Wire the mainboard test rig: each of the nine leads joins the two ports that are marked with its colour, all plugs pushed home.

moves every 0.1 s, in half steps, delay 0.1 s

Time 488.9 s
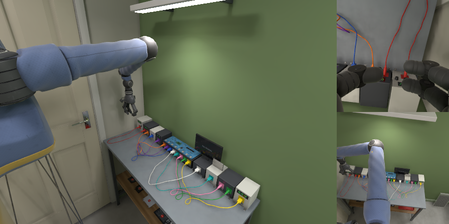C525 R425655558501600500429501570028t500474659i515525660m485525660e471520468

R485566547
R494562538
R503562530
R507560525502500500500
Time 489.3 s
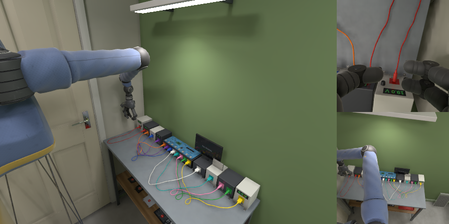C525 R422669568500600499429501570028t500474659i515525660m485525660e460532477

R508558523e466546521
R510556523e464546518
R506548521
R505542515
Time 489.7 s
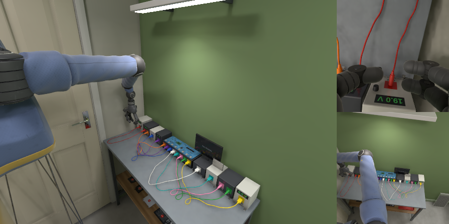C525 R424683573499600499429500570028t500474659i515525660m485525660e453542481

R501522508
hold
hold
R500496498
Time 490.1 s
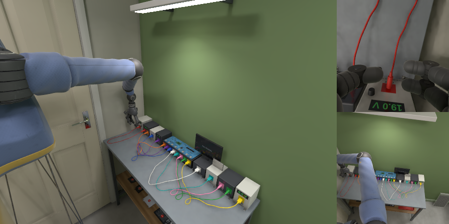C525 R425687575500600500429500570028t500474659i515525660m485525660e450547482

R500498498
R500502496500500504500
R499506492499500510500
R501512486500500516500
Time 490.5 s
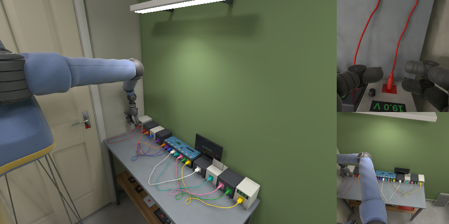C525 R425688574498600500429499570028t500474659i515525660m485525660e451548482

R502516484502500522500
R504520480502502524500
R502520480500502524500
R502518482500502524500
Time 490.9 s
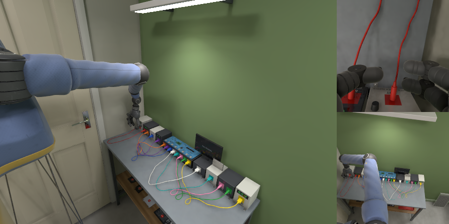C525 R426692571482598500430487571028t500474659i515525660m485525660e458553476

R500520484500504522500
R501518488500502516500
R501518492499502512500
R500518498
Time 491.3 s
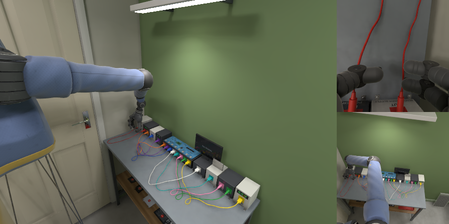C525 R426696568468595500434478572028t500474659i515525660m485525660e464559471

R498518500
R502512502
R504508504
R505504507
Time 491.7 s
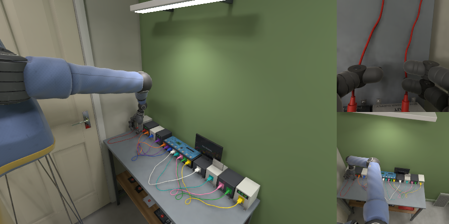C525 R427700568467594500435477572028t500474659i515525660m485525660e463563471

R507500507
R507496507502500500500m500499500
R507496507
R507494507
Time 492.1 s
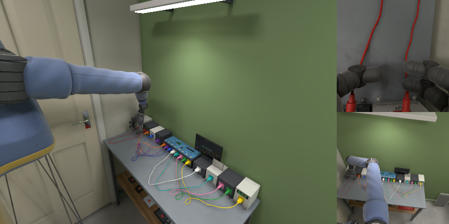C525 R428701569466594500435476572029t500474659i515525660m485526661e461564472

R507492509
R509492509m500498499
R509494509
R511494509
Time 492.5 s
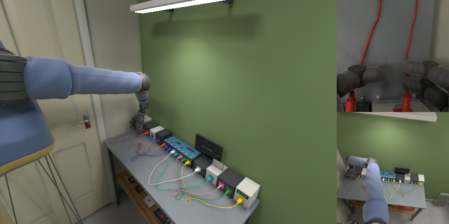C525 R428701570466594500435476572029t500474659i515525660m485526661e460564472

R511492509t500500499m500497498
R511492509e493502507
Rm500497498
hold
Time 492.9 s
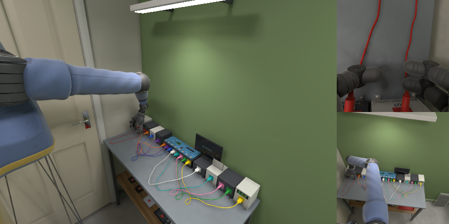C525 R428701571466594500434476572029t500474658i515525660m485525661e460565473

hold
R504494500m500497498
R497492494
R491492489
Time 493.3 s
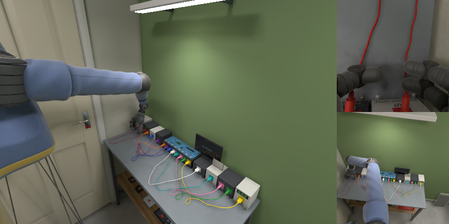C525 R428701570466594501434476572028t500474658i515525660m485524660e461565472

R487488487m500498498
R489478491498500498500t500500501m500499499
R490468497498500496500m500501500
R491466505501498492500m500502501
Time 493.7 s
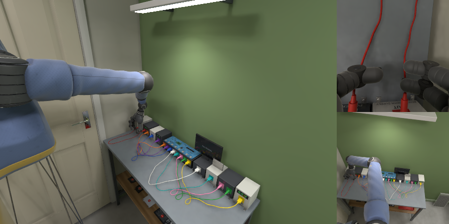C525 R427698568467595500434477572027t500474658i515525660m485522658e464563471

R493472507499498486500
R493478511500498482500m500501501
R493478513500498478500m500501501
R495478514500498478500
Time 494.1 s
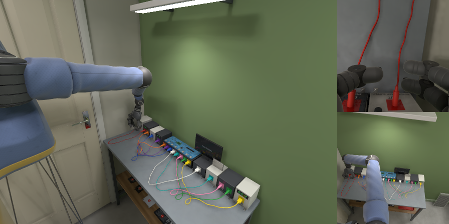C525 R426692571478597500431484571028t500474659i515525660m485524660e463557473

R493478513500498478500
R495480514500498478500
R493480511500498480500
R495486510500500484500
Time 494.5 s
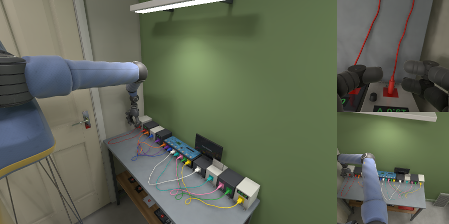C525 R426688574493600500429495570028t500474659i515525660m485524660e456551478

R495488508499500488500e464488520
hold
hold
hold
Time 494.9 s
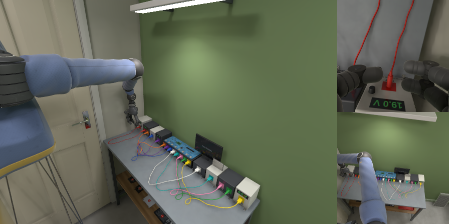C525 R425686575500600500428500570028t500474659i515525660m485524660e451547482

hold
hold
R498498498
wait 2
R511482487502502498500t500497500i500503500m500503500
R527464477502504496500
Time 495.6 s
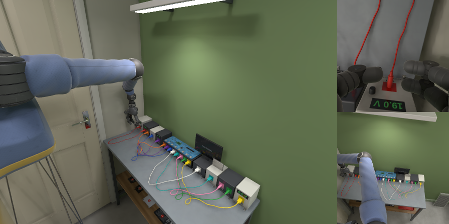C525 R425686575500600500429500570028t500474659i515525660m485525660e453546481

R542442464505506494500
R553430455507506495500
R561422450507508495500e576438450
R561418450505508494500
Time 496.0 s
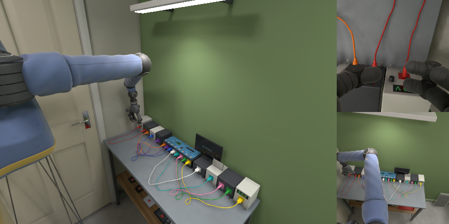C525 R434676568504600504431500573034t500471659i515528660m485527660e464538474

R561416450505508492500
R559420450505508492500
R557424452505508492500e550446449
R553430457503508494500e539446454
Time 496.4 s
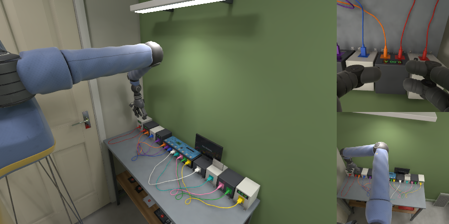C525 R448659557509599509436500577034t500471659i515528660m485527660e480524461

R540444466503506494500
R526460479500504496500
R511480489
hold
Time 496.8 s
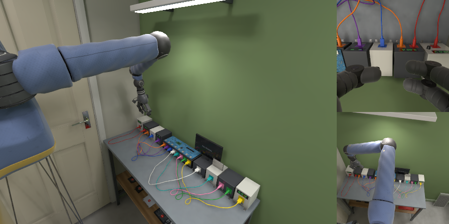C525 R458647550514598511439500579034t500471659i515528660m485527660e487514452

hold
hold
hold
hold
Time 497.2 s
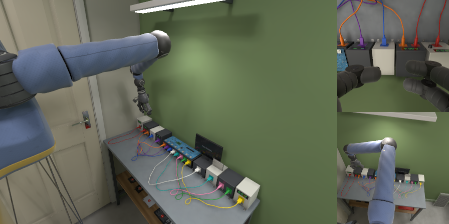C525 R459646549514599510439500580034t500471659i515528660m485527660e487513452

hold
hold
hold
hold
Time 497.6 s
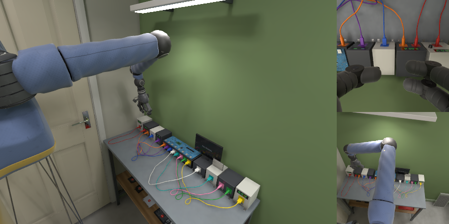C525 R459646549514599510439500580034t500471659i515528660m485527660e487513452

hold
hold
hold
hold
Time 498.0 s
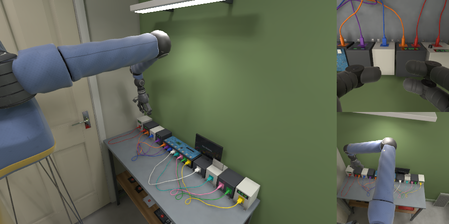C525 R459646549514599510439500580034t500471659i515528660m485527660e487513452

done
